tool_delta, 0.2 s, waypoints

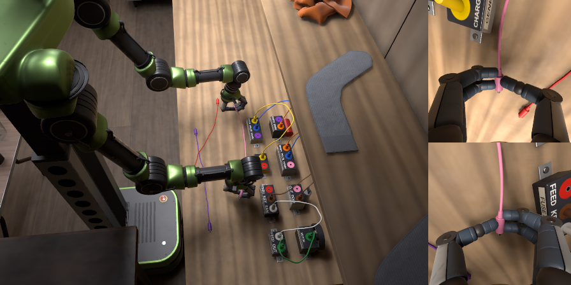R 108 1259 614, 21 98 2, 96 -21 -19, 5, tips 0 -10 125, 12 12 130, -12 12 130. L 102 1250 1050, 27 96 3, -92 27 -28, 3, tips 0 9 125, 12 -10 130, -12 -11 130. Base. Camera 1284, 0 82 57, 100 0 0

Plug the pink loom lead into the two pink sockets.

R468505473494527518495t500514491i500485491m500485491 L554471474525524494497t500480484i500519487m500522486 B500500500
